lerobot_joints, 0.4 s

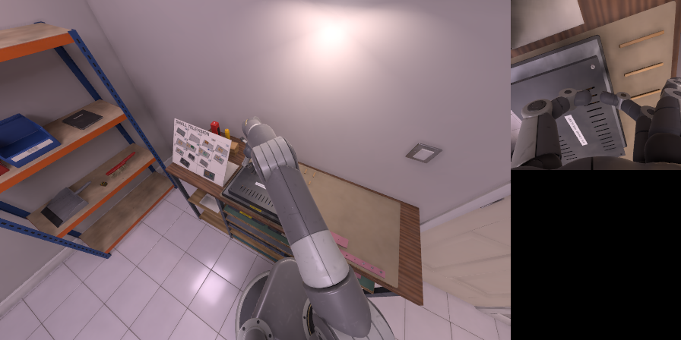R joints -54 62 -18 62 -1 65 40, 582 506 969, 7 2 -100, 93 -36 6, 13, tips 0 -19 158, 30 120 161, 0 17 160, -30 125 157. Torso joints 881. Base. Head 28 52. Camera 6 192 1743, 54 29 -79, 47 -88 0
{"j1.pos": -54.0, "j2.pos": 61.9, "j3.pos": -17.9, "j4.pos": 61.7, "j5.pos": -0.9, "j6.pos": 64.7, "j7.pos": 40.0, "grip.pos": 8, "thumb_x.pos": 0.0, "thumb_y.pos": -19.0, "thumb_z.pos": 157.9, "index_x.pos": 30.3, "index_y.pos": 120.5, "index_z.pos": 160.7, "middle_x.pos": 0.0, "middle_y.pos": 16.8, "middle_z.pos": 160.1, "ring_x.pos": -30.3, "ring_y.pos": 124.7, "ring_z.pos": 157.0, "t1.pos": 881.0, "forward.pos": 0.0, "left.pos": 0.0, "turn_left.pos": 0.0, "pan.pos": 27.9, "tilt.pos": 52.0}

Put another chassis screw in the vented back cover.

{"j1.pos": -51.0, "j2.pos": 49.3, "j3.pos": -18.1, "j4.pos": 85.7, "j5.pos": 3.4, "j6.pos": 52.2, "j7.pos": 34.5, "grip.pos": 8, "thumb_x.pos": 0.0, "thumb_y.pos": -18.9, "thumb_z.pos": 157.9, "index_x.pos": 30.3, "index_y.pos": 123.6, "index_z.pos": 157.7, "middle_x.pos": 0.0, "middle_y.pos": 16.3, "middle_z.pos": 160.0, "ring_x.pos": -30.3, "ring_y.pos": 124.6, "ring_z.pos": 157.0, "t1.pos": 881.3, "forward.pos": 0.0, "left.pos": 0.0, "turn_left.pos": 0.0, "pan.pos": 27.8, "tilt.pos": 51.9}
